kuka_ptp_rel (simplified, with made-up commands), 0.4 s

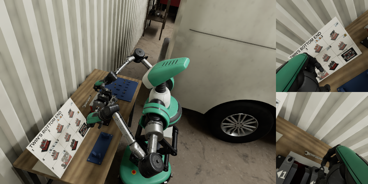R joints 123 30 -107 109 72 -79 92, 514 -38 200, 0 0 -100, 99 -17 0, 4, tips 18 33 107, 19 58 108, 7 45 62, -10 43 56, -22 42 51. L joints 101 101 -63 134 90 -81 34, 381 340 282, 0 1 -100, -100 1 0, 22, tips 15 -21 124, 15 -73 125, 6 -43 74, -10 -40 66, -21 -39 60. Torso joints 230. Base. Camera 96 935 1112, 9 -77 -63, -96 -23 14

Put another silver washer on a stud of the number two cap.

R: PTP_REL {A1 -0.15, A2 -0.12, A3 -0.09, A4 -0.03, A5 -0.17, A6 0.07, A7 0.15}
R: GRIP(0.0)
L: PTP_REL {A1 -0.02, A2 0.02, A3 -0.04, A4 -0.05, A5 -0.01, A6 0.05, A7 -0.05}
